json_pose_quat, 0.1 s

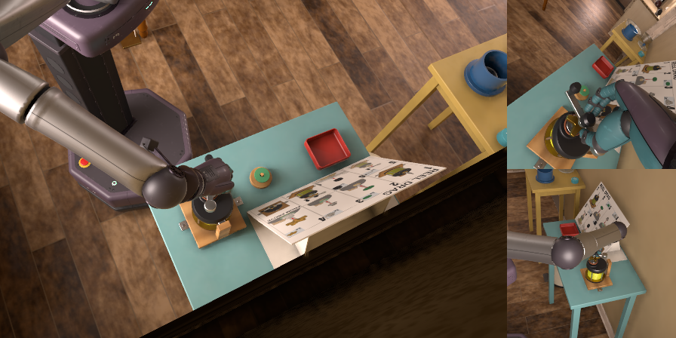R 525 -175 1000, -1 -2 -100, 33 95 -2, 28, tips 15 26 124, 24 68 125, 6 68 125, -10 41 65, -22 39 59. Base. Camera 686 -430 1891, -10 36 -93, 83 55 12
{"arm": {"position": [0.525, -0.175, 1.000], "rotation": [0.004, -0.165, -0.986, 0.008], "gripper": 0.028, "thumb": [0.015, 0.026, 0.124], "index": [0.024, 0.068, 0.125], "middle": [0.006, 0.068, 0.125], "ring": [-0.010, 0.041, 0.065], "little": [-0.022, 0.039, 0.059]}, "base": [0.000, 0.000, 0.000]}

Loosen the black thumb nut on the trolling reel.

{"arm": {"position": [0.524, -0.174, 1.000], "rotation": [-0.001, -0.469, -0.883, 0.003], "gripper": 0.027, "little": [-0.021, 0.039, 0.058]}}
